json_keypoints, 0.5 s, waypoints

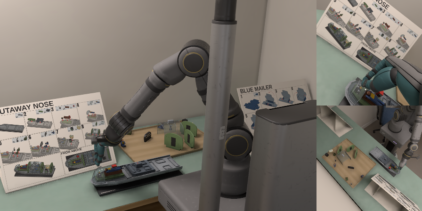R 380 318 107, 1 21 -98, 100 0 1, 0, tips 13 33 104, 15 42 105, 5 37 56. Base. Camera -663 618 710, 84 -43 -34, -45 -89 2
{"arm": {"points": [379.3, 293.4, 224.1, 370.2, 318.4, 106.7, 390.2, 318.4, 106.8], "thumb": [12.8, 33.2, 104.3], "index": [14.7, 42.3, 105.3], "middle": [5.0, 37.3, 56.4]}, "base": [0.0, 0.0, 0.000]}

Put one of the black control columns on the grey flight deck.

{"arm": {"points": [391.0, 283.2, 299.1, 380.1, 307.9, 180.9, 414.5, 308.8, 183.0], "thumb": [12.2, 20.6, 104.3], "index": [13.0, 58.4, 105.4], "middle": [5.0, 36.9, 62.0]}, "base": [0.0, 0.1, 0.000]}
